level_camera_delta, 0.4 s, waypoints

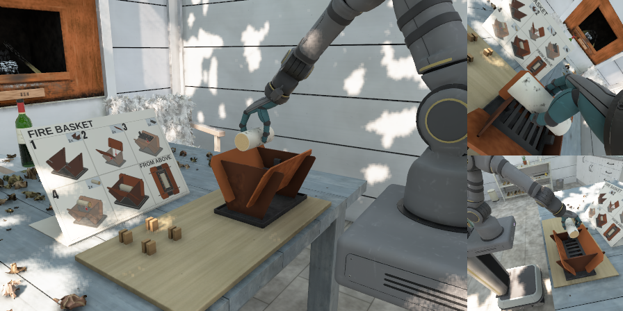R 56 217 953, -1 100 0, -80 -1 59, 42, tips 13 13 104, 18 67 105, 3 67 105. Base. Camera 443, 0 27 96, 100 0 0

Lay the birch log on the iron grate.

R529502541500500500485t501521496i500487498m500491498 B500500500
